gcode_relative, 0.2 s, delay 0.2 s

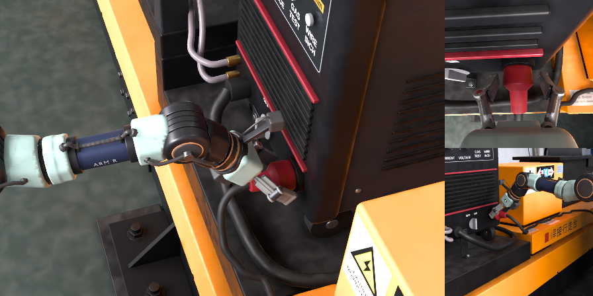R 643 -278 625, 68 -21 -71, -30 -95 0, 76. Base. Camera 87 -861 1594, 40 53 -75, 81 -58 2

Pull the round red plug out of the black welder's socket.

G91 G1 X0.6 Y0.2 Z0.0 A0.0 B0.0 C0.0 S35.8
